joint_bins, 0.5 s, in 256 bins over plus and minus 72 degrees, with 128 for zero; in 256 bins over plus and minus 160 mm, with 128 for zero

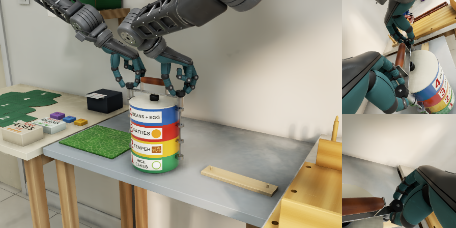R joints -44 20 -60 112 -73 -88 109, 66 -84 1013, 10 -8 -99, 81 -57 13, 26, tips 15 27 124, 24 67 125, 6 68 125, -10 44 55. L joints -8 61 -85 127 -40 -30 52, 60 92 1012, 5 -10 -99, -44 89 -11, 26, tips 15 -27 124, 24 -68 126, 6 -68 125, -10 -43 55. Torso joints 675. Base. Camera -814 -603 1294, 80 50 -33, 53 -85 0

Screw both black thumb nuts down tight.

147 176 113 148 141 186 82 80 128 128 128 128 128 128 128 128 128 128 125 134 91 95 145 119 93 58 192 82 128 128 128 128 128 128 128 127 128 128 130 134 129 128 128 128
